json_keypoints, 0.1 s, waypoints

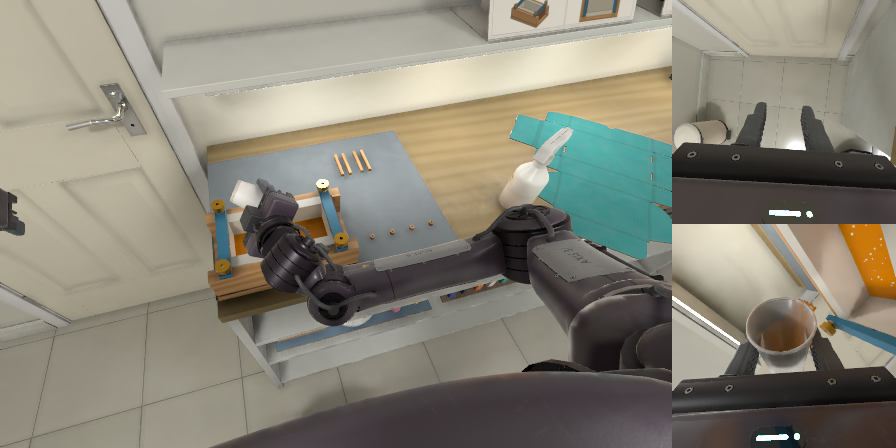R 556 13 177, 93 17 -33, -36 57 -74, 53. L 531 387 257, 43 24 -87, 2 -97 -26, 39. Base. Head -16 54. Camera 126 -18 653, 56 -16 -81, -28 -96 0
{"right": {"points": [444.3, -6.4, 216.2, 569.1, -7.5, 203.9, 542.8, 34.3, 150.1]}, "left": {"points": [480.4, 357.5, 361.9, 532.1, 358.4, 249.7, 530.8, 415.3, 265.1]}, "base": [0.0, 0.0, 0.000], "head": [-0.280, 0.939]}

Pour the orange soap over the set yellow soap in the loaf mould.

{"right": {"points": [445.1, -5.7, 216.1, 569.7, -6.5, 203.0, 543.4, 33.7, 149.1]}, "left": {"points": [480.5, 357.0, 361.9, 532.2, 358.0, 249.7, 531.2, 414.9, 265.2]}, "base": [0.2, 0.2, 0.000], "head": [-0.278, 0.935]}
